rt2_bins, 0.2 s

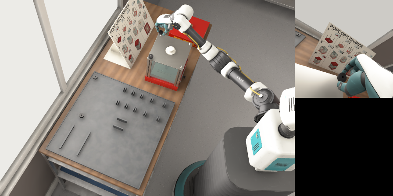R 474 -706 285, 1 0 -100, 83 -56 1, 11, tips 15 30 124, 15 66 125, 7 45 63, -10 42 57, -22 42 51. Base. Camera 641 518 1583, -6 -51 -86, -100 -1 8

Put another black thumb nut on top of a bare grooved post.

0 125 111 122 129 129 115 255 128 128 128 128 128 128 128 128 128 128 129 127 128 128 128 128 128 128
